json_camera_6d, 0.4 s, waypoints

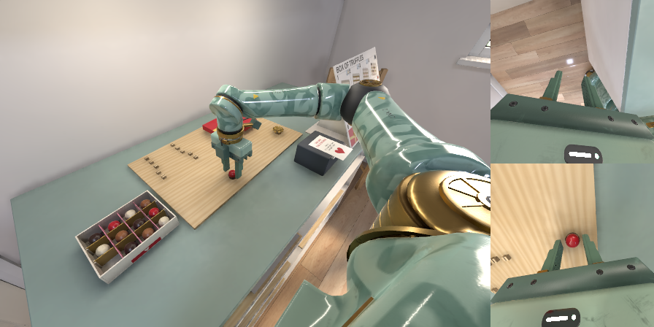R -39 21 581, -1 74 67, 78 43 -46, 38. L -518 274 219, 0 74 67, 94 -23 25, 38. Base. Head -46 42. Camera 1239, 0 -75 -67
{"right": {"position": [-0.039, 0.021, 0.581], "rotation": [0.632, -0.513, 0.581, 0.775, 0.429, -0.464], "gripper": 0.038}, "left": {"position": [-0.518, 0.274, 0.219], "rotation": [-0.340, -0.627, 0.700, 0.940, -0.230, 0.251], "gripper": 0.038}, "base": [0.000, 0.000, 0.000], "head": [-0.810, 0.727]}

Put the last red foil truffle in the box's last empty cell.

{"right": {"position": [-0.040, 0.022, 0.581], "rotation": [0.632, -0.513, 0.581, 0.775, 0.429, -0.463], "gripper": 0.021}, "left": {"position": [-0.519, 0.275, 0.219], "rotation": [-0.340, -0.627, 0.701, 0.940, -0.230, 0.251], "gripper": 0.038}, "base": [0.000, 0.000, 0.000], "head": [-0.808, 0.727]}
